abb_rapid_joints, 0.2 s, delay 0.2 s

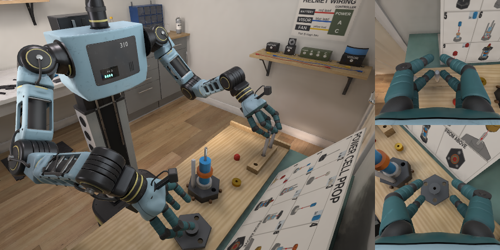R joints 34 30 -17 88 59 -77 59, 614 -207 105, 45 48 -75, 73 -68 0, 52, tips 19 -34 131, 19 34 131, -19 34 131, -19 -34 131. L joints 30 17 -18 99 12 -71 107, 659 195 148, 80 -7 -60, -9 -100 0, 10, tips 19 12 131, 19 -14 131, -19 -14 131, -19 13 132. Torso joints 690. Base. Camera 814 -416 553, -54 63 -56, 76 65 -1
T_ROB_R: MoveAbsJ [34.3,30.3,-16.8,87.8,58.7,-77.3,59.5], vmax, fine, tool0;
T_ROB_R: g_MoveTo 52.1;
T_ROB_R: Set_thumb [18.6,-34.3,130.7];
T_ROB_R: Set_index [18.6,34.0,131.1];
T_ROB_R: Set_middle [-18.6,33.7,131.2];
T_ROB_R: Set_ring [-18.6,-34.2,131.1];
T_ROB_L: MoveAbsJ [30.1,17.2,-18.2,99.4,12.3,-70.5,106.7], vmax, fine, tool0;
T_ROB_L: g_MoveTo 9.7;
T_ROB_L: Set_thumb [18.6,11.7,131.5];
T_ROB_L: Set_index [18.6,-14.1,131.3];
T_ROB_L: Set_middle [-18.6,-13.7,131.4];
T_ROB_L: Set_ring [-18.6,12.6,131.6];
Set_torso [690.0];
Set_base [0.0,0.0,0.0];

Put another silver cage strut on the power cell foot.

T_ROB_R: g_MoveTo 51.8;
T_ROB_R: Set_thumb [18.6,-34.4,131.2];
T_ROB_R: Set_index [18.6,33.6,131.5];
T_ROB_R: Set_middle [-18.6,33.8,131.4];
T_ROB_R: Set_ring [-18.6,-33.8,131.5];
T_ROB_L: g_MoveTo 3.3;
T_ROB_L: Set_thumb [18.6,9.8,131.4];
T_ROB_L: Set_index [18.6,-9.9,131.3];
T_ROB_L: Set_middle [-18.6,-9.2,130.8];
T_ROB_L: Set_ring [-18.6,9.5,131.0];
Set_base [-0.1,0.1,0.0];
